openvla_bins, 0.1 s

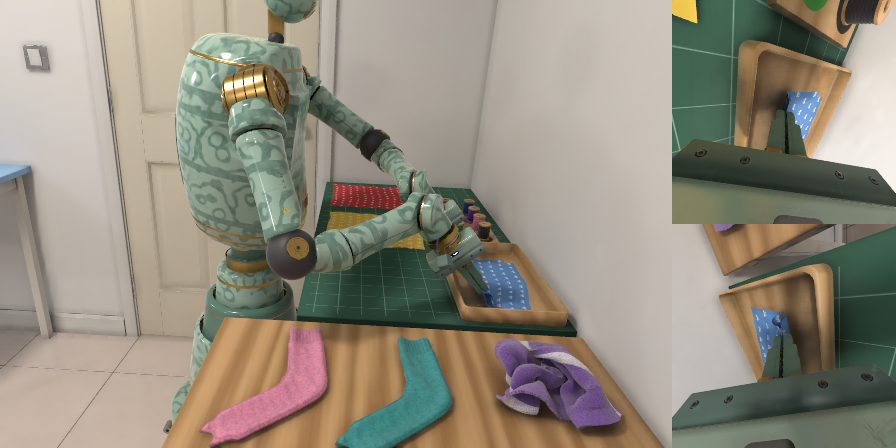R 306 132 1025, 62 74 26, -79 57 25, 2. L 314 66 1206, 61 75 26, 79 -56 -25, 2. Base. Camera 521, 4 -93 -36

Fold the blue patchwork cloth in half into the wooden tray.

128 128 129 128 128 128 0 128 128 128 128 128 128 0 128 128 128
